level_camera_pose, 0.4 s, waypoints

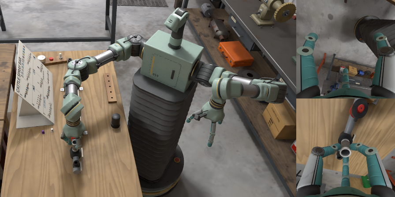R -196 1143 816, 0 100 0, 100 0 3, 27, tips 0 -22 147, 18 11 147, -19 11 146. L 374 940 798, 0 100 0, -89 0 46, 142, tips 0 82 147, 71 -41 147, -71 -41 147. Base. Camera 2154, 9 70 71, 99 -13 0
R451786454500600500600500503027t500500500i500500500m500500500 L593735450500600500411500546142t500500500i500500500m500500500 B500500500

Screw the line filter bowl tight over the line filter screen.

R451784454500600500600500503039t500491500i509505500m492504500 L593735449
